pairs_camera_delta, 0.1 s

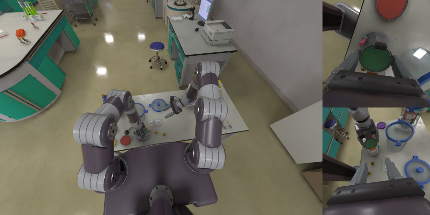R 31 43 829, -73 51 45, -25 -82 51, 52. L -169 196 909, 0 53 85, -46 -76 47, 89. Base. Camera 963, 0 -53 -85

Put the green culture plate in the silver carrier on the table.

R: position x=+0 y=+0 z=+0 | L: position x=+0 y=+13 z=+22 rotation rx=+0.2 ry=+0.0 rz=+0.0 grip=-2 | base forward=+0 left=+0 turn_left=+0.0
